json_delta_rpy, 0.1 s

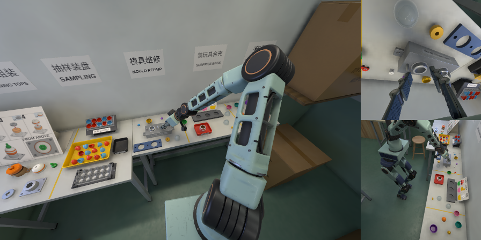R 565 145 875, 42 47 -78, -75 66 0, 49. Base. Head -9 46. Camera 0 123 1495, 69 -10 -72, -15 -99 0

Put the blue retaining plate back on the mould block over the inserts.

{"arm": {"position": {"x": -8.7, "y": 2.7, "z": 9.2}, "rotation": {"roll": 0.0, "pitch": -0.1, "yaw": 2.5}, "grip": 0.38}}
